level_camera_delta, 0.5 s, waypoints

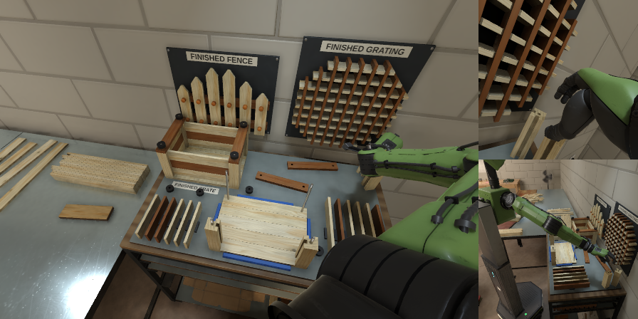R 494 563 575, 33 82 46, 69 -55 48, 54, tips 15 12 125, 24 82 125, 6 81 125, -10 40 66. Base. Head -35 47. Camera 1622, 0 73 68, 100 0 0

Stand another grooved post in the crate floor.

R570498522516511522501t500500500i500500500m500500500r500500500 B500500500
